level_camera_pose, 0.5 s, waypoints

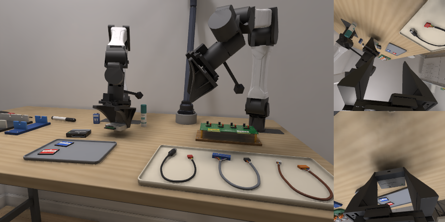R -173 199 760, -6 99 -13, 90 0 -43, 69. L 76 65 599, -74 66 14, -1 20 -98, 75. Camera 235, 0 19 98, 100 -1 0
R457550440494599487590500457069 L519516400426566514499520402075

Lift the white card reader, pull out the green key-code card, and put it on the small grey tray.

R459543436503598478599494488059 L512515401428567519488515402075
